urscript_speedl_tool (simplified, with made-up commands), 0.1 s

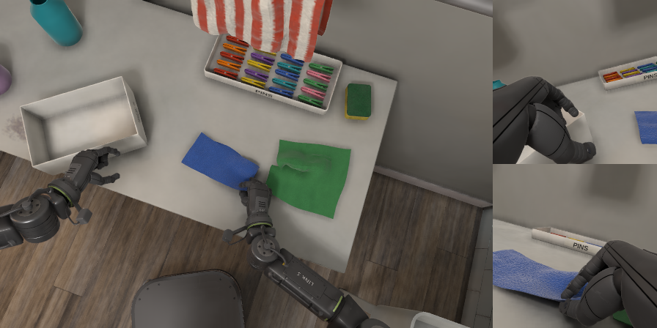R 0 949 182, -38 74 55, 34 -44 83, 0, tips 11 22 104, 16 31 101, 5 38 53, -9 36 47, -18 35 43. L -289 813 198, 48 84 24, -4 30 -95, 24, tips 13 -14 104, 13 -64 105, 5 -37 62, -8 -34 55, -18 -33 50. Camera 970, 1 97 24, 100 -1 0

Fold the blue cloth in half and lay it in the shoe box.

right: speedl(in_tool([0.000, 0.000, 0.000, 0.00, 0.00, 0.00]), a=5)
right: rq_move(255)
right: set_thumb([0.000, 0.000, 0.000])
right: set_index([0.000, 0.000, 0.000])
right: set_middle([0.000, 0.000, 0.000])
right: set_ring([0.000, 0.000, 0.000])
right: set_little([0.000, 0.000, 0.000])
left: speedl(in_tool([0.141, 0.017, 0.164, 0.00, 0.26, 0.55]), a=5)
left: rq_move(190)
left: set_thumb([0.000, -0.020, -0.001])
left: set_index([0.000, 0.000, 0.000])
left: set_middle([0.000, 0.000, 0.000])
left: set_ring([0.000, 0.000, 0.000])
left: set_little([0.000, 0.000, 0.000])
